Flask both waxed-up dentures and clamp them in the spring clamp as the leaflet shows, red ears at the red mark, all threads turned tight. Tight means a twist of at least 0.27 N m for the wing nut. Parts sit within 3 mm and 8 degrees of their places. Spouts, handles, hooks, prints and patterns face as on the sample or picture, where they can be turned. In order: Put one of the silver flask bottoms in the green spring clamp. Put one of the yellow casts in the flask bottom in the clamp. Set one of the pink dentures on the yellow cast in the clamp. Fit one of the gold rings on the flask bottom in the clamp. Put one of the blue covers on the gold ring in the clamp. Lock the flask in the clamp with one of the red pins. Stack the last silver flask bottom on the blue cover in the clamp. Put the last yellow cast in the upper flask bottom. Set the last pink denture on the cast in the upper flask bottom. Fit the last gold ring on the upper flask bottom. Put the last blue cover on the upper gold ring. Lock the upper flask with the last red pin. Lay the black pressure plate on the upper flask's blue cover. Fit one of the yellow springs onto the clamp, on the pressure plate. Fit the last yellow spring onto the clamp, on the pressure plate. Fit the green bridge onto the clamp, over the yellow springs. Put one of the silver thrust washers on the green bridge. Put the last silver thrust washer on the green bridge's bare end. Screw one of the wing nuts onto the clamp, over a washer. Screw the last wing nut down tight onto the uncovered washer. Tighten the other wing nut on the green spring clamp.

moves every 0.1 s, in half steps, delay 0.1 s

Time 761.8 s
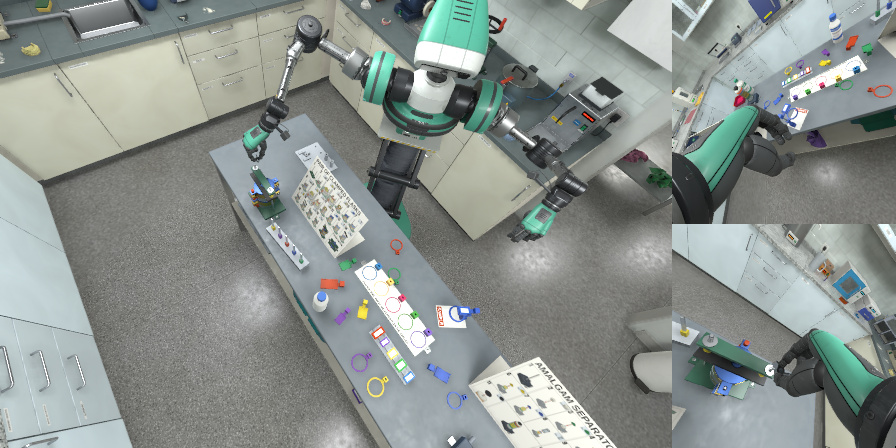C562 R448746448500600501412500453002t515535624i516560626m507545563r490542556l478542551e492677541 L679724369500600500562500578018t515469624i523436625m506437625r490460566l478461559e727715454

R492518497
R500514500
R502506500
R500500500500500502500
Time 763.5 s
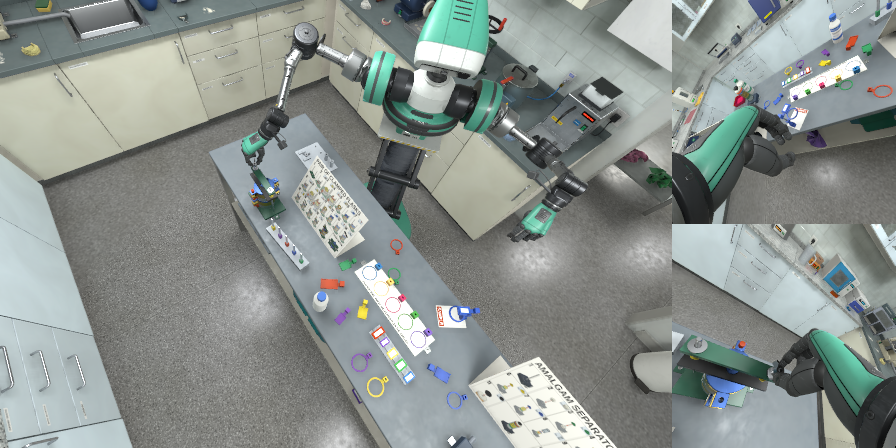C562 R446753447496600500409496459002t516535625i516560626m507545563r490543556l478542551e489682538 L678724370500600500562500578018t515469624i523436625m506437625r490460566l478461559e727715454

R502512502
R502510502
hold
hold
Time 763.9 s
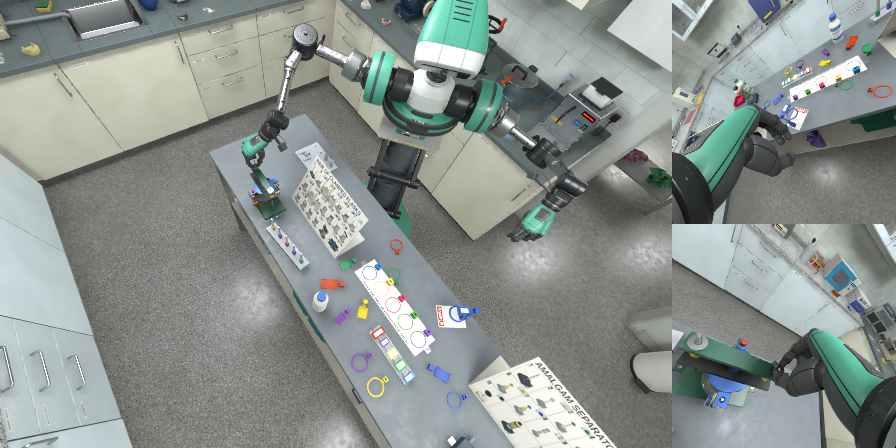C562 R446755447496600500409496458002t517536624i516561626m507545563r490543556l478542551e489683538 L678724369500600500562500578018t515469624i523436625m506437625r490460566l478461559e727715454

R502498500
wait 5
R500496502t500510497i502488496
R500494502t500502499i500497499
R500492506t500499500i500501500
R499490510t500499500i500501500
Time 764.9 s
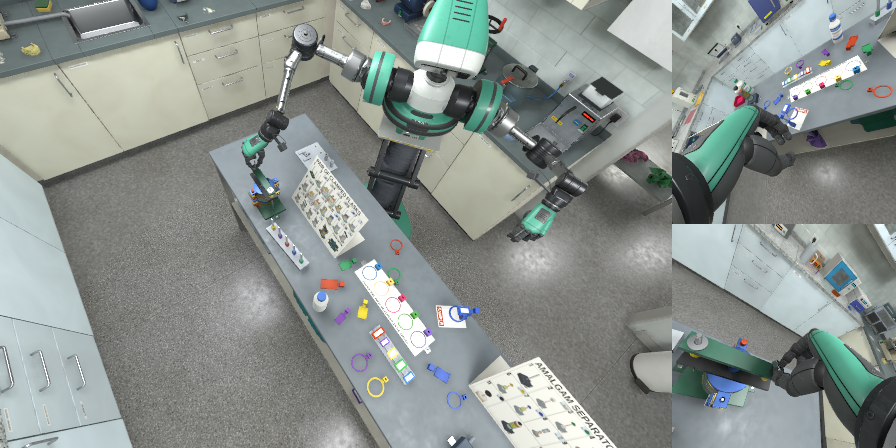C562 R446755447496600500409496458003t517535624i515562626m507545563r490543556l478542551e489683538 L678724369500600500562500578018t515469624i523436625m506437625r490460566l478461559e727715454

R501490518t500498500i500501500
R506492524t500497500i500502500
R512496527t499493500i499506499m500500502r500499502l500499501
R521500523t499489500i499510499m500497504r500498504l501498505
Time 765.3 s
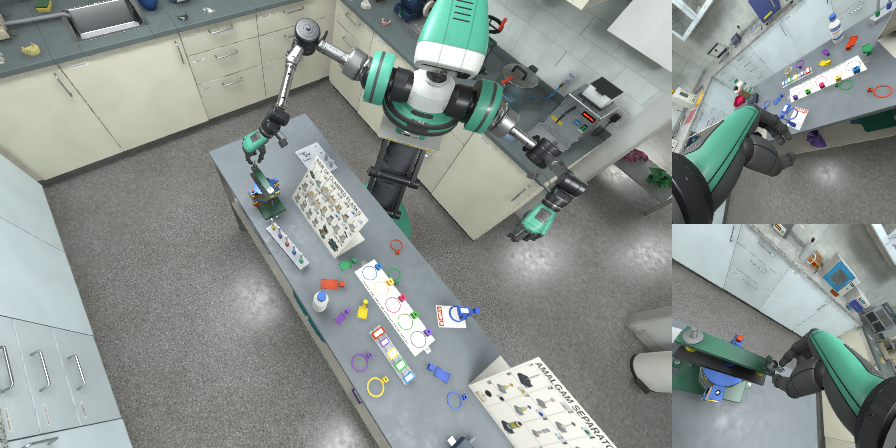C562 R447753452496600500409496458009t516531625i515565626m507545563r490543557l478541551e492677541 L678724370500600500562500578018t515469624i523436625m506437625r490460566l478461559e727715454

R525500516t499486500i500512499m500499507r500499503l500499504
R529500510m499500506r500499506l501498504
R532500504i500504500m499501506l500499504
R532500498i500499500m500500504r500499505l501499504
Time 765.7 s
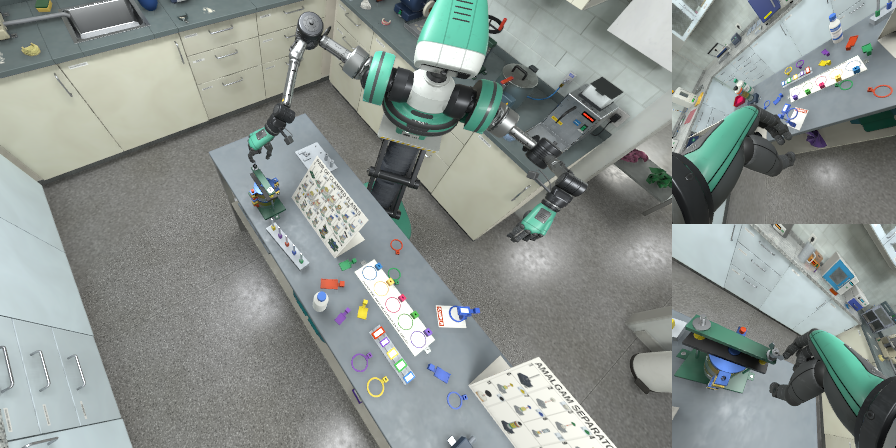C562 R451754454495600500409496458028t515518625i515580626m506543570r490541562l479539556e493674542 L678724369500600500562500578018t515469624i523436625m506437625r490460566l478461559e727715454

R529500490m500500503r500500502
R523500485i501495499r500500502
R517500479i502494499
R512500475i502494499
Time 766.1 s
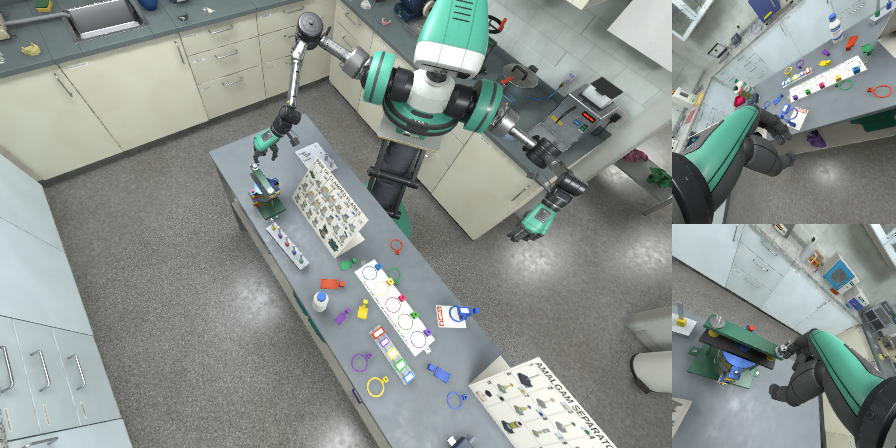C562 R456754452495600500409496459029t515517624i514579625m506543574r490540566l479539559e493675542 L678724370500600500562500578018t515469624i523436625m506437625r490460566l478461559e727715454

R502500474
R492500475i501498500
R483502479i500500501
R479502485
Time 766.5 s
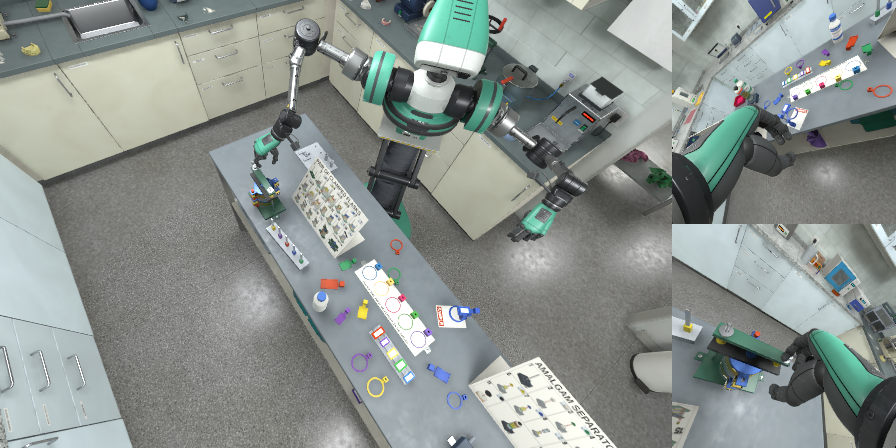C562 R456754447496600500409496459026t515517625i516573624m506543574r490540566l479539559e490680539 L679724370500600500562500578018t515469624i523436625m506437625r490460566l478461559e727715454

R476502492i500502501
R474500498i500504501
R474500506
R475500512i499506501
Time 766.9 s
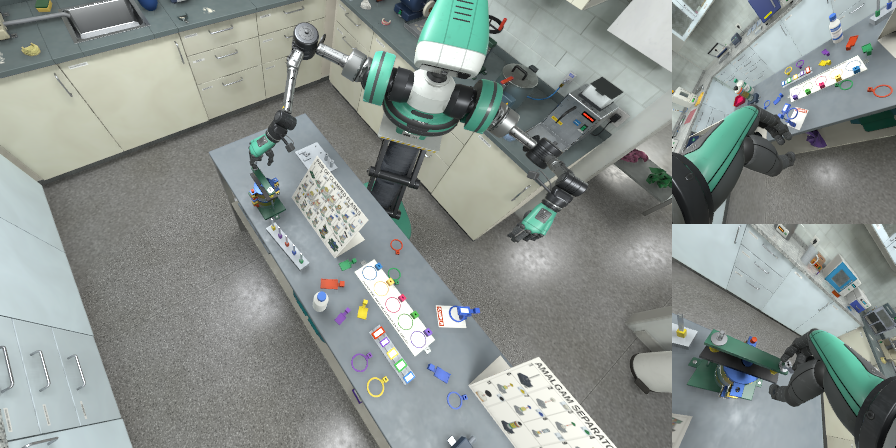C562 R452754446496600500409496458025t515517625i516572625m506543574r490540566l479539559e489682538 L679724370500600500562500578018t515469624i523436625m506437625r490460566l478461559e727715454

R481500519i499506500
R486500525i499507500
R492500530i498508500
R498502532500502500500i498507500
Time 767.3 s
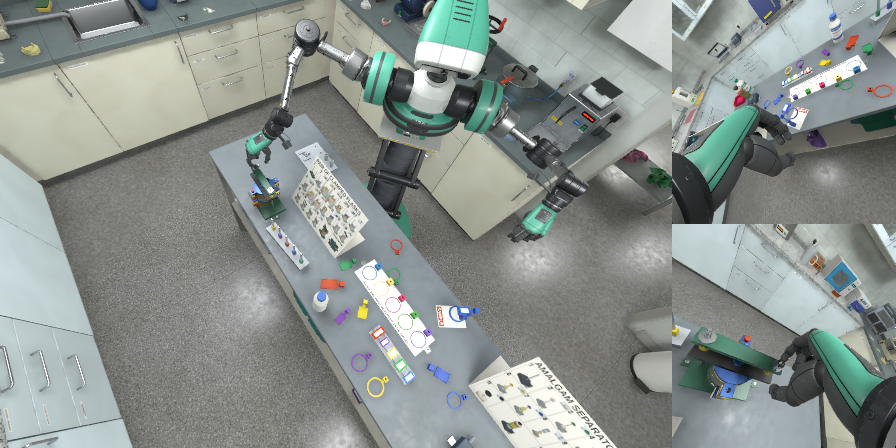C562 R449754449496600500410496458027t515517625i517575625m506544574r490540566l479539559e491678540 L679724369500600500562500578018t515469624i523436625m506437625r490460566l478461559e727715454

R504502530i497506500
R508502531
R517502521i497499500
R523500512i499496500
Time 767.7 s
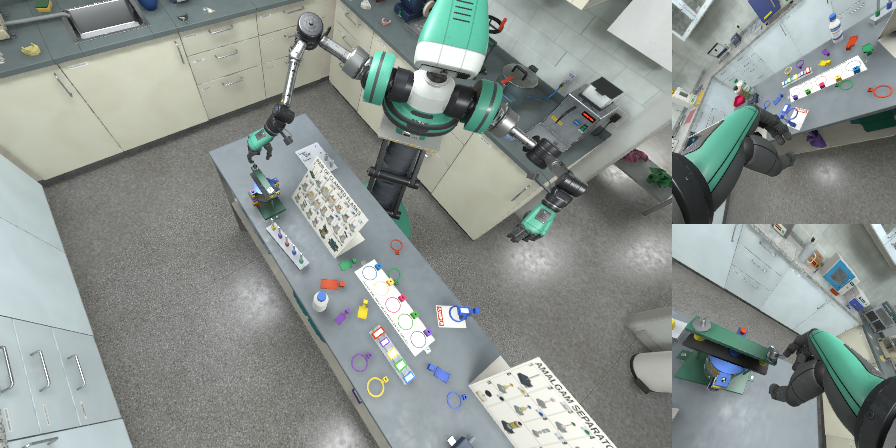C562 R450754454496600500409496458031t515517625i514583625m506544574r490540566l479539559e493675542 L678724369500600500562500578018t515469624i523436625m506437625r490460566l478461559e727715453

R528500500i500495500
R529500492i501493500
R523500485i501493500
R517498481i502493500
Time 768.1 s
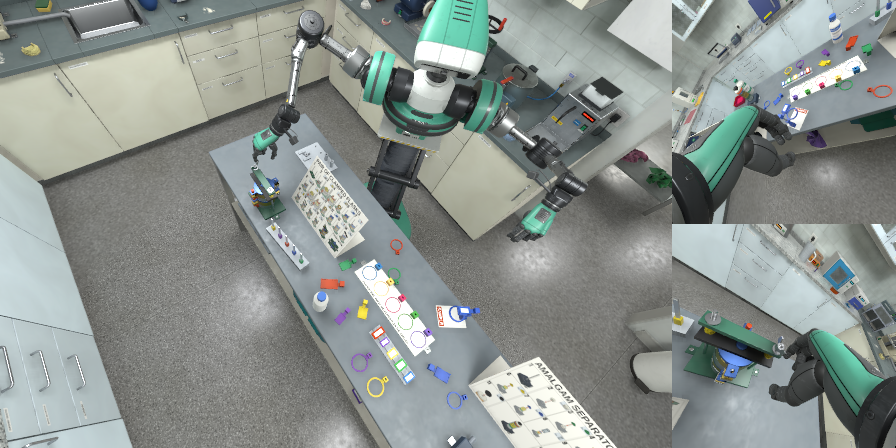C562 R456754454496600500409496459029t515517624i513580625m506543574r490540566l479539559e493674543 L678724369500600500562500578018t515469624i523436625m506437625r490460566l478461559e727715454

R509498479
R506500476i502494500
R498500474
R492500475
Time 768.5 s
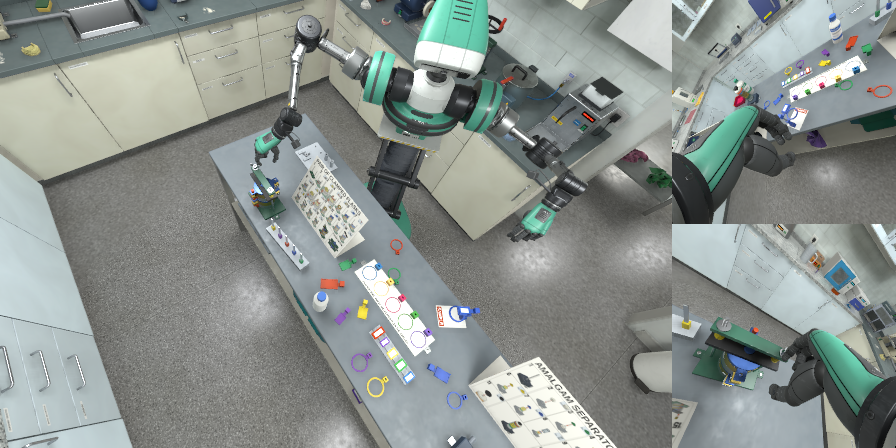C562 R457754449496600500409496459026t515517625i515573625m506543574r490540566l479539559e491678540 L678724370500600500562500578018t515469624i523436625m506437625r490460566l478461559e727715454

R483500479
R479500485i500502500
R476502492
R474500500i500505500
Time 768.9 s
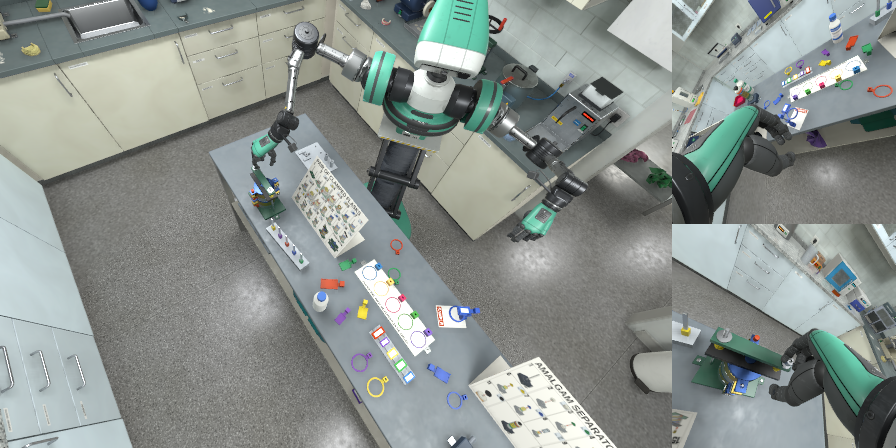C562 R454754446496600500409496459025t515517625i515571625m506543574r490540566l479539559e490681538 L679724370500600500562500578018t515469624i523436625m506437625r490460566l478461559e727715454

R475500508i500506500
R477500515i500507500
R481500519i499507500
R484500525i499508500
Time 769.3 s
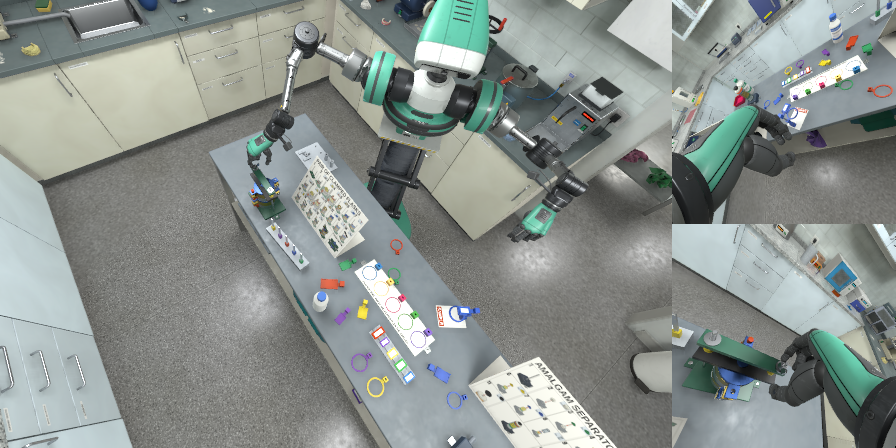C562 R450754447496600500409496458025t515517625i517572625m506544574r490540566l479539559e490681539 L679724369500600500562500578018t515469624i523436625m506437625r490460566l478461559e727715454

R490500529i498509501
R498502532i497508501
R504502530
R510504529
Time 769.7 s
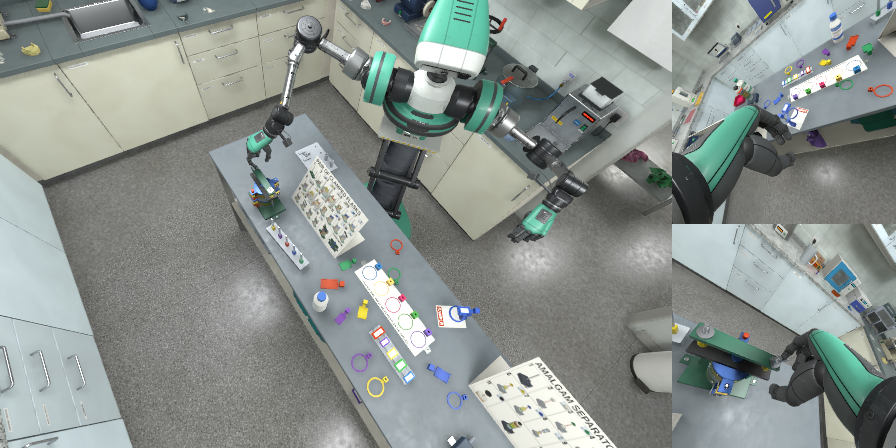C562 R450754451496600500409496458030t515517625i516580626m506544574r490540566l479539559e492677541 L679724369500600500562500578018t515469624i523436625m506437625r490460566l478461559e727715454

R519502517i498498500
R525500510i499496500
R526500500i500494500
R526500494i501493500
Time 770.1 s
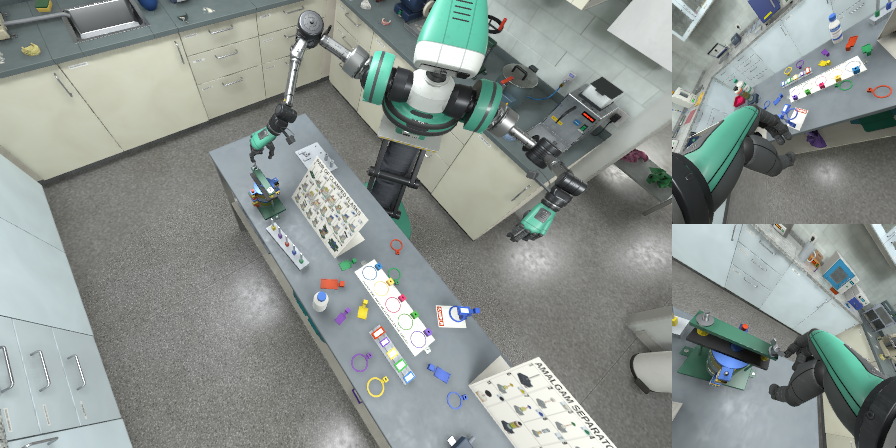C562 R454754455496600500409496459031t515517624i513583626m506544574r490540566l479539559e494673543 L678724370500600500562500578018t515469624i523436625m506437625r490460566l478461559e727715454

R523500485i502492499
R517498481i502492499
R512498477i502492499
R506500476
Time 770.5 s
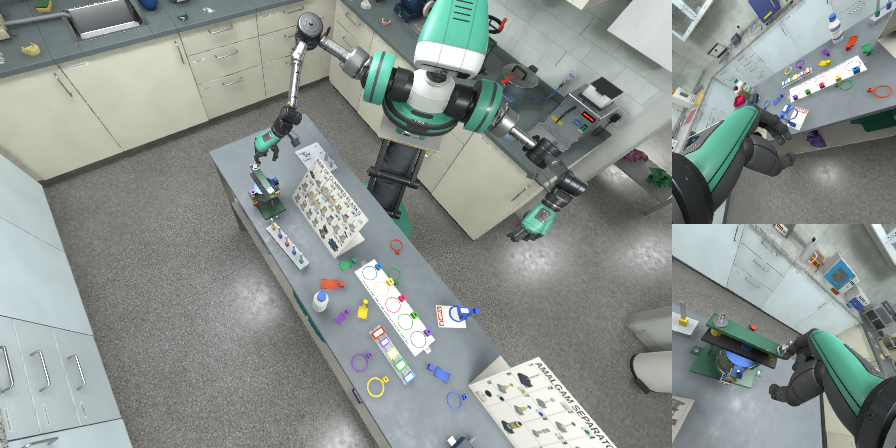C562 R457754452496600500409496459028t515517624i514577625m506544574r490540566l479539559e493675542 L678724370500600500562500578018t515469624i523436625m506437625r490460566l478461559e727715454

R503500484i501496500
hold
Ri501500501
Ri500502501
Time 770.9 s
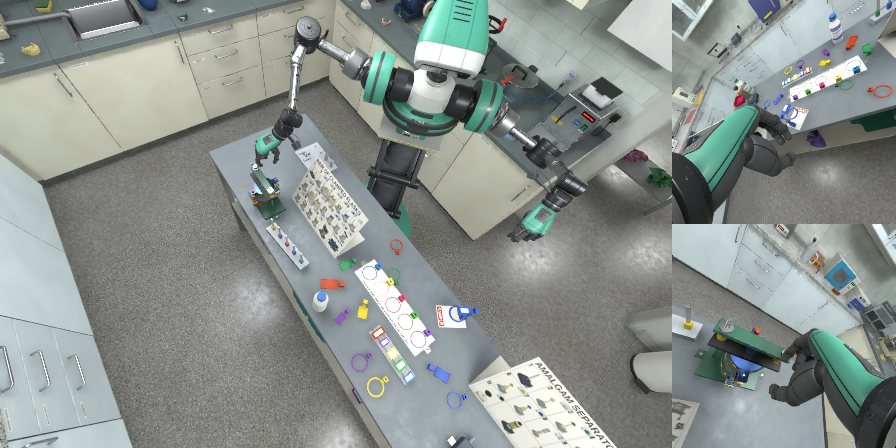C562 R458754449496600500409496459025t515517625i515572625m506543574r490540566l479539559e491678541 L679724370500600500562500578018t515469624i523436625m506437625r490460566l478461559e727715454

R498500498
R495500490i500503500
R489500483i500504500
R481500483i500505500
R477500486
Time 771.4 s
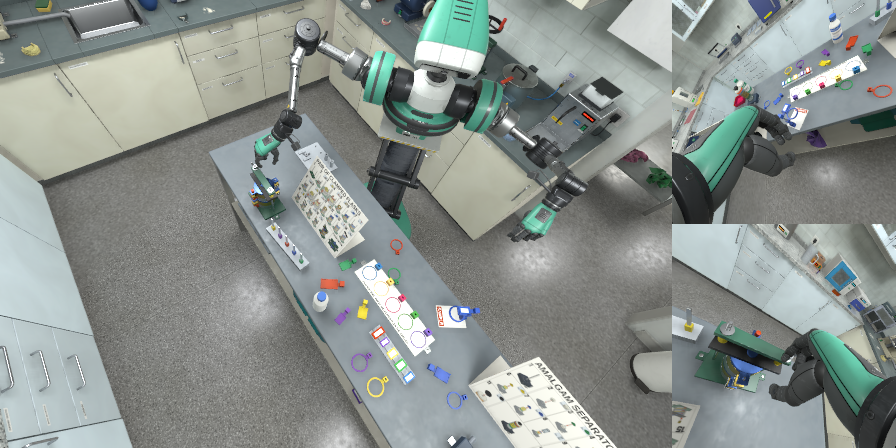C562 R457754448496600500409496459026t515517625i516573625m506543574r490540566l479539559e490680539 L679724370500600500562500578018t515469624i523436625m506437625r490460566l478461559e727715454

R474500492i499505501
R474500500i499505501
R475500508i499506501
R477500515i499506500
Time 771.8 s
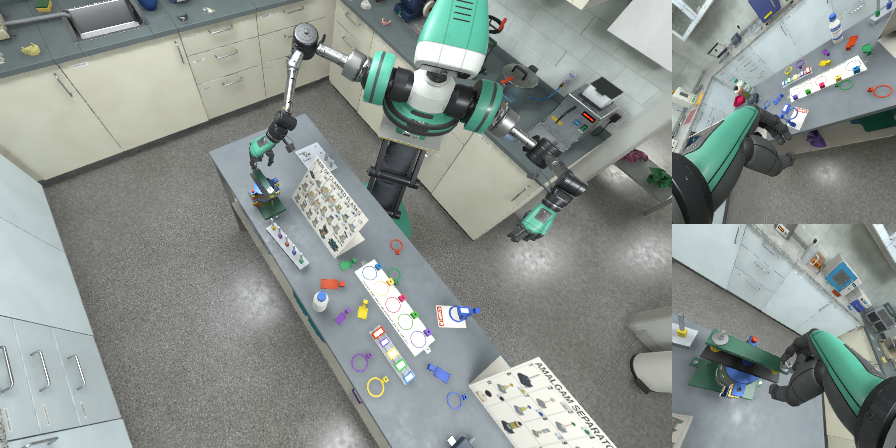C562 R452754446496600500409496459027t515517625i515575626m506544574r490540566l479539559e490682538 L679724370500600500562500578018t515469624i523436625m506437625r490460566l478461559e727715454

R483500519
R486500525
R494500528
R502502528
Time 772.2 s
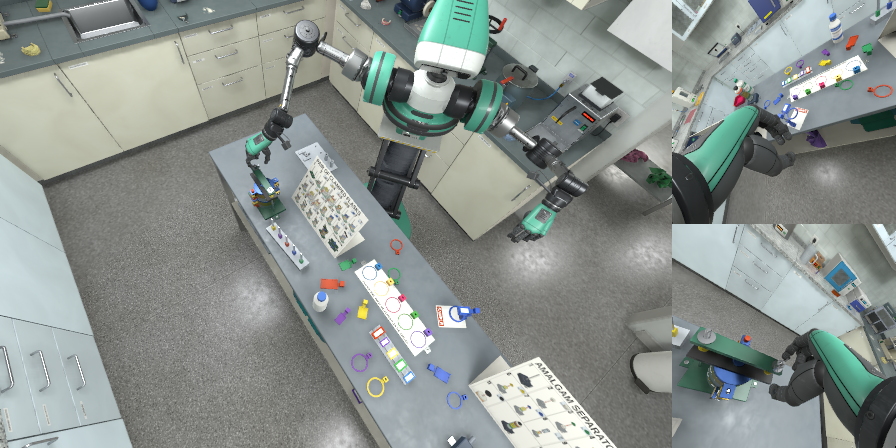C562 R449754449496600500409496458029t515517625i515579626m506544574r490540566l479539559e491679540 L679724369500600500562500578018t515469624i523436625m506437625r490460566l478461559e727715454

R512500525i499499500
R517500521i499497500
R521500515i499496499
R526500508i500494499
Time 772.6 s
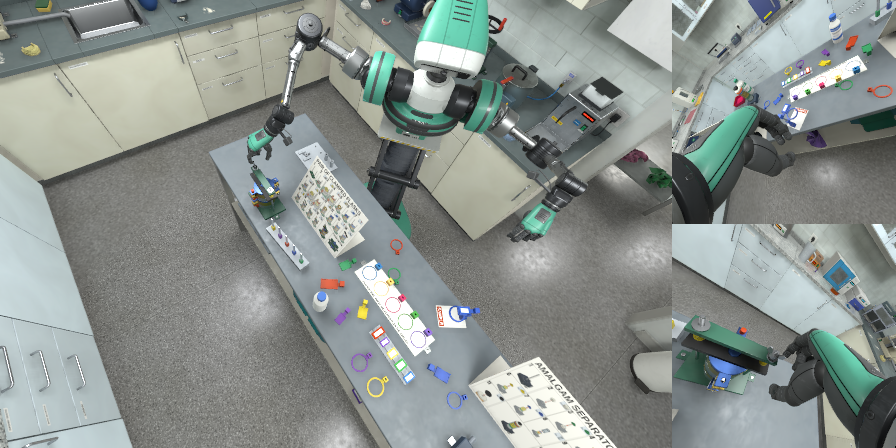C562 R451755454496600500409496459030t515517625i514582626m506544574r490540566l479539559e493674543 L678724369500600500562500578018t515469624i523436625m506437625r490460566l478461559e727715454

R526500500i500494499
R524500494i501494500
R521500485i501494500
R517498481
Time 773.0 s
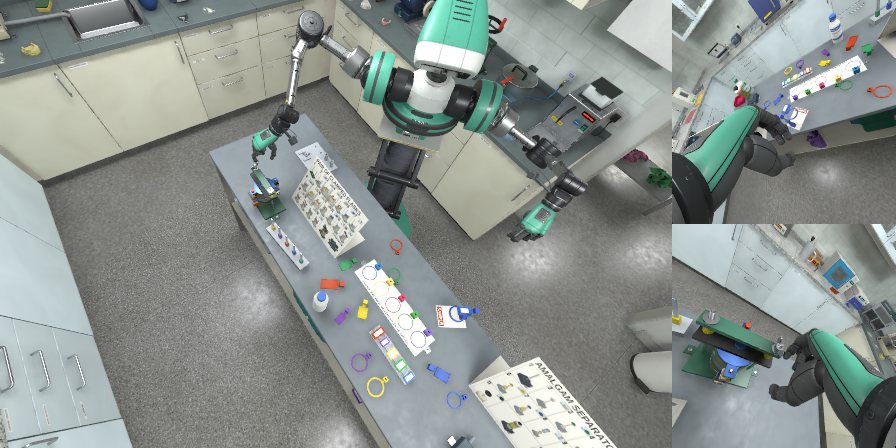C562 R455755454496600500409496459029t515517625i514578625m506544574r490540566l479539559e494674543 L678724370500600500562500578018t515469624i523436625m506437625r490460566l478461559e727715454

R512500477
R506500474
R498500474
R489500477i501499500
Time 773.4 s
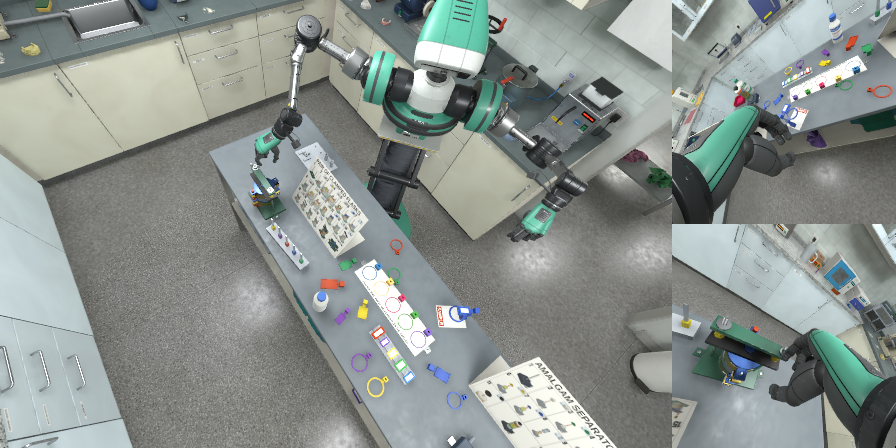C562 R457755449496600500409496459027t515517625i514574625m506543574r490540566l479539559e491679540 L678724370500600500562500578018t515469624i523436625m506437625r490460566l478461559e727715454

R481500481
R477500486i501501501
R474500492i501503501
R474500500i500505501
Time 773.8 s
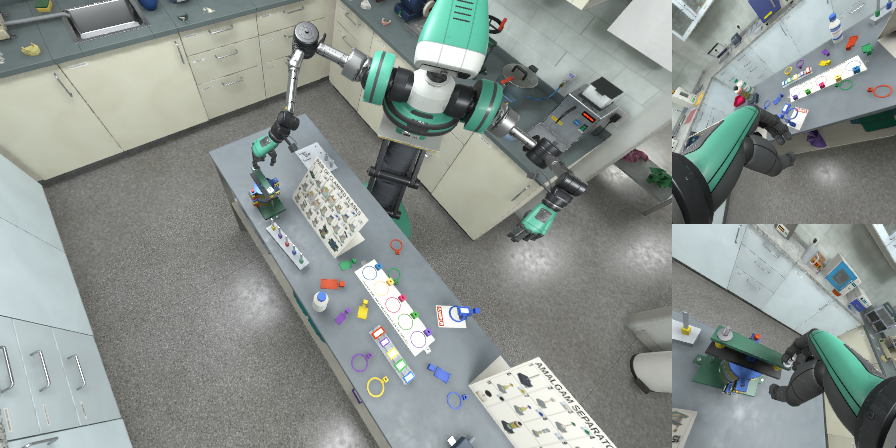C562 R454754446496600500409496459025t515517625i516572625m506543574r490540566l479539559e490682538 L679724370500600500562500578018t515469624i523436625m506437625r490460566l478461559e727715454

R475502508
R477500515i499506501
R483500521i499507500
R486500525i499508500
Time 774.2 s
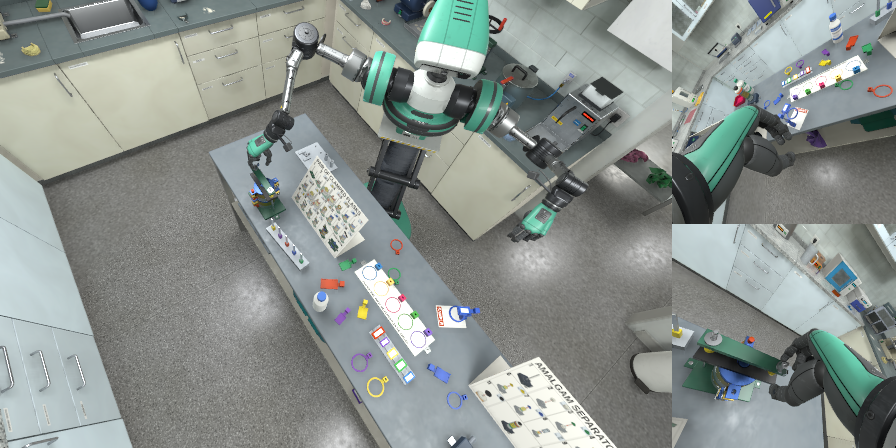C562 R450755447496600500409496458025t515517625i516572625m506543574r490540566l479539559e490681538 L679724369500600500562500578018t515469624i523436625m506437625r490460566l478461559e727715454

R492502530i498508500
R500502532i497508500
R506502532
R510502531e513472509
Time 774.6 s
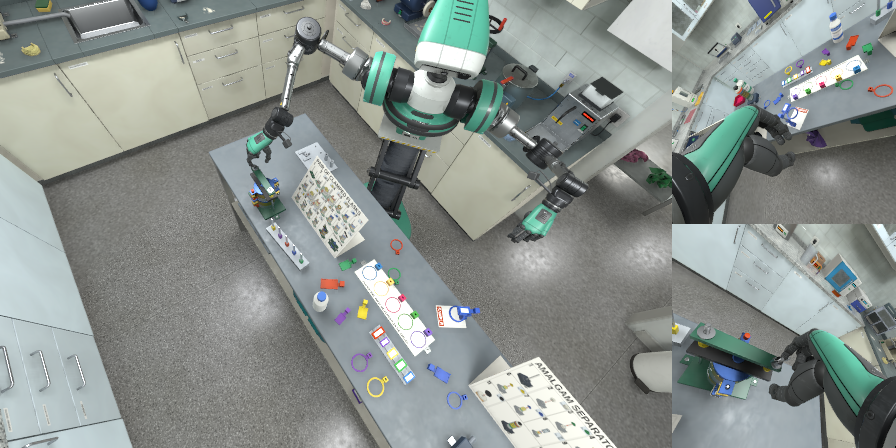C562 R450755451496600500409496458030t515517625i516581626m506544574r490540566l479539559e492676542 L679724369500600500562500578018t515469624i523436625m506437625r490460566l478461559e727715454

R515502517i498497500
R516500507i499494500
Ri500492500
Ri500490500
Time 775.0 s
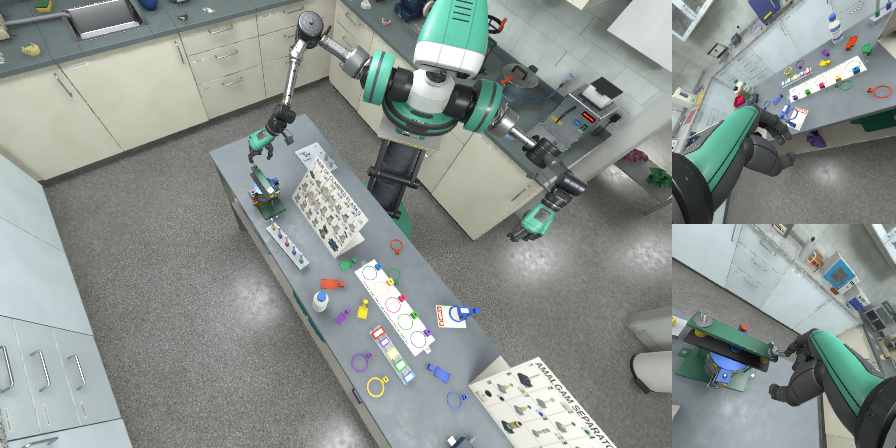C562 R452755454496600500409496459032t515517624i513585625m506544574r490540566l479539559e493673542 L678724370500600500562500578018t515469624i523436625m506437625r490460566l478461559e727715454

R504500502i501490500
Ri501490500
Ri502490499
Ri502490499
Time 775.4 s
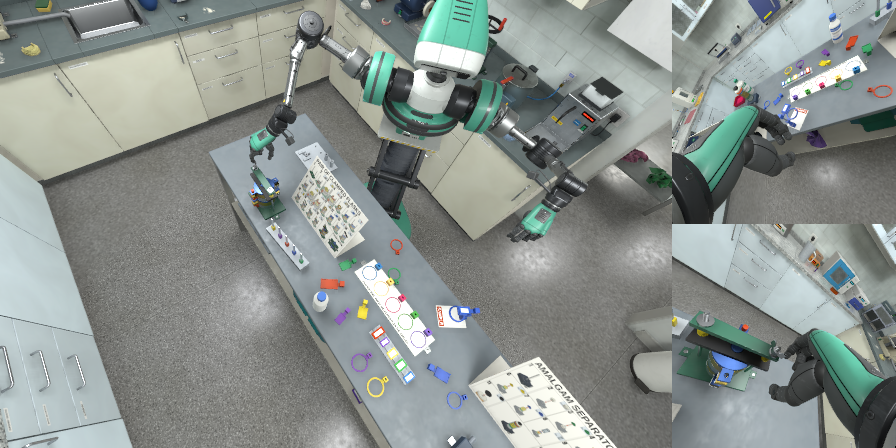C562 R452755454496600500409496459030t515517624i513580626m506544574r490540566l479539559e494673542 L678724369500600500562500578018t515469624i523436625m506437625r490460566l478461559e727715454

hold
Ri501491499
hold
Ri501492499
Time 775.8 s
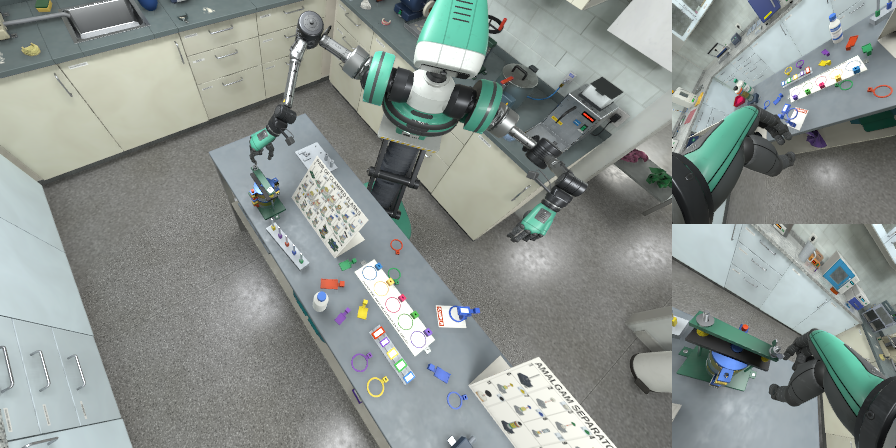C562 R452755454496600500409496459028t515517625i515577625m506543574r490540566l479539559e494673542 L678724369500600500562500578018t515469624i523436625m506437625r490460566l478461559e727715454

hold
hold
hold
R504480502t500497500i501497500
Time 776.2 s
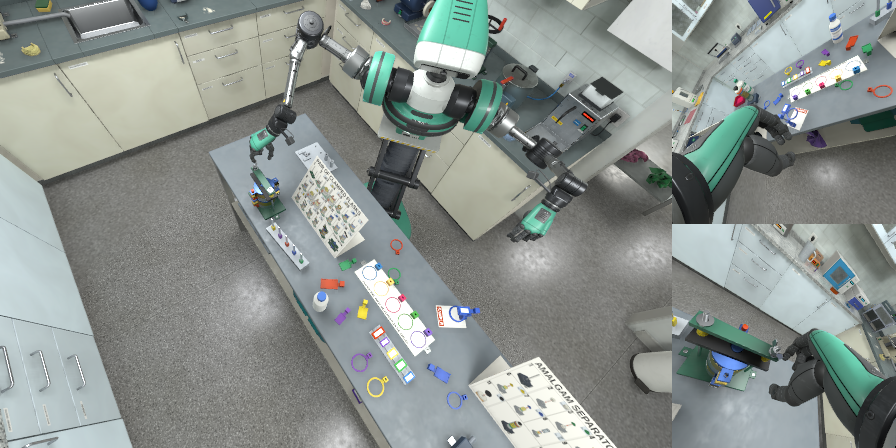C562 R452755454496600500409496459027t515517625i515576625m506543574r490540566l479539559e493673542 L678724369500600500562500578018t515469624i523436625m506437625r490460566l478461559e727715454

R506462504500498500500t500503500
R507446516500482500500t500509500i500499500
R510448533500464500500t500512500i500502500
R513470549500446498500t499512500i499502500
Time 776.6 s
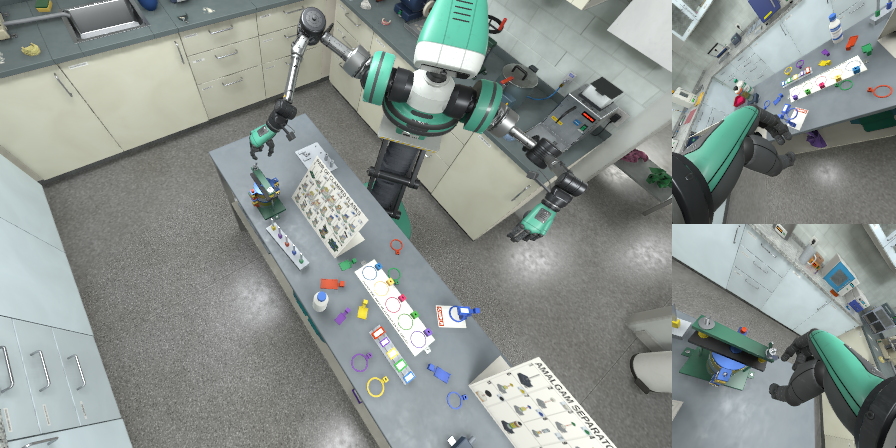C562 R453747457496600500413496451022t515522625i515574625m506543574r490540566l479539559e499666547 L678724369500600500562500578018t515469624i523436625m506437625r490460566l478461559e727715454

R516500555500436498500t500501500i500496500
R520524555500436498500t500503499i500490499m500500499r500500498l500501499
R527540552500438498500t500503500i500496500m500500501r499500500l500500501e520532555
R541560551502436498500i500494500m500500501r500500501l500500501e510566565
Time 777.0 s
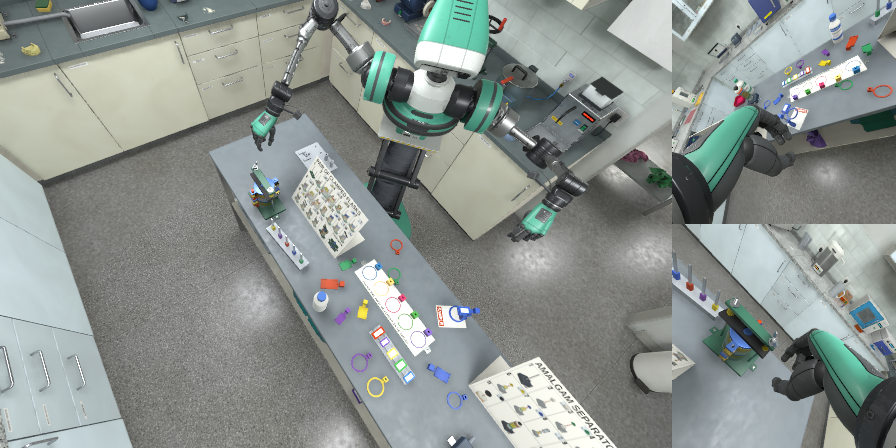C562 R457748467498600499441498419012t515529624i515569625m506543573r490540565l479539559e507664558 L679724370500600500562500578018t515469624i523436625m506437625r490460566l478461559e727715454

R555580550502432498500t500503500m500500501r500500501
R569588553502434498500
R574588557502440500500i500496500
R576580565502452500500i500496500
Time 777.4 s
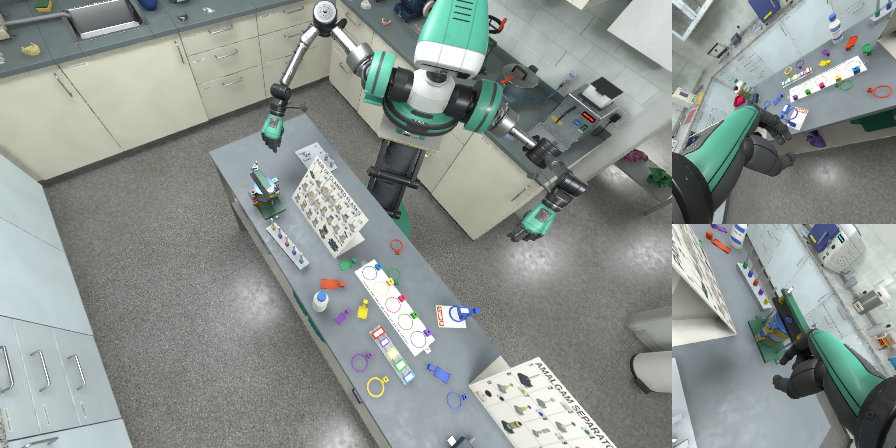C562 R467762477500600499478499403007t515532624i516566625m506543574r490540566l479539560e508677567 L678724370500600500562500578018t515469624i523436625m506437625r490460566l478461559e727715454

R577572573502464500500i500496500
R575564579502476500500t500505499i500496499m500500499r500500499l500500499
R571556579502486498500t500499500i499500500m500501500r500499500l500501500
R558554566502492498500t500501500i500498500r500499500
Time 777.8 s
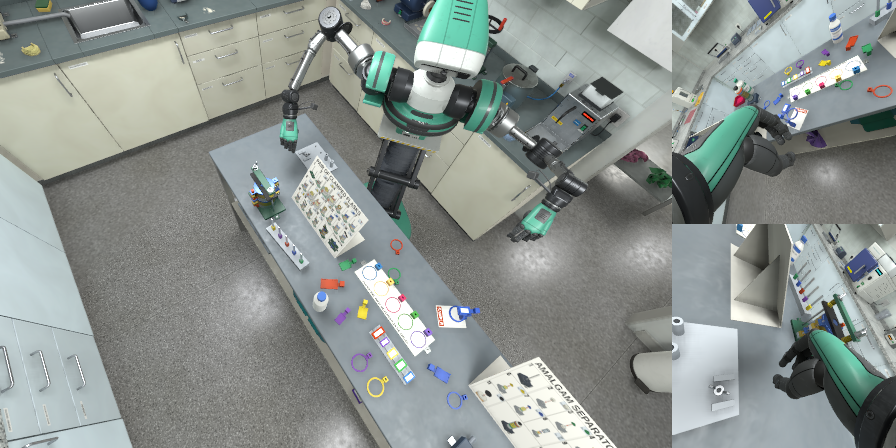C562 R484778493500600499506499400002t515535624i516561625m506543574r490540566l478539559e519686579 L678724370500600500562500578018t515469624i523436625m506437625r490460566l478461559e727715454

R541554547t500505498i501493498m500500498r500500498l501500499e521506513
R522546525t500499500i500501500m500499500r500500499l501500500e500506500
R507534510502498500500i500502501r500500501e490508495
R500520500m500500501r500500501l500500501e488506495
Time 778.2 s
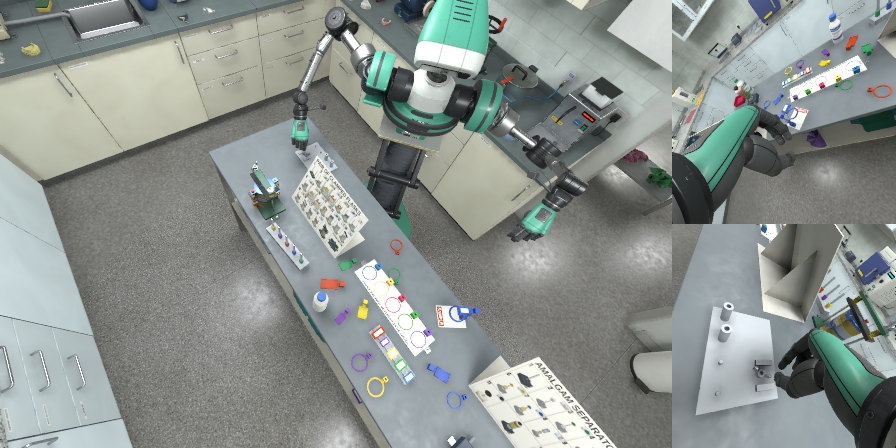C562 R492789502500600500509500400000t515536623i516559624m506543573r490540565l479539559e522688580 L679724370500600500562500578018t515469624i523436625m506437625r490460566l478461559e727715454

hold
hold
hold
R498512500500502500500
